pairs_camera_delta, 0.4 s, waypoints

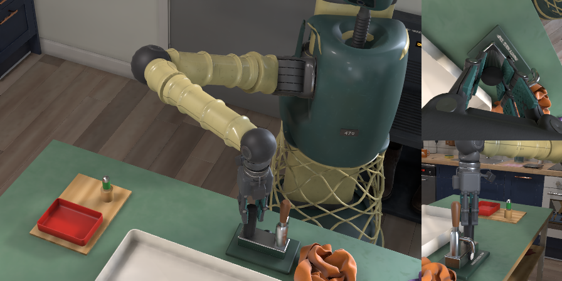R 107 185 1805, -3 75 66, 98 -10 17, 29. Camera 2323, 4 -75 -66

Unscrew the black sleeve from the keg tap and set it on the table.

position x=-1 y=+0 z=+1 rotation rx=+1.4 ry=-35.4 rz=-31.7 grip=-29
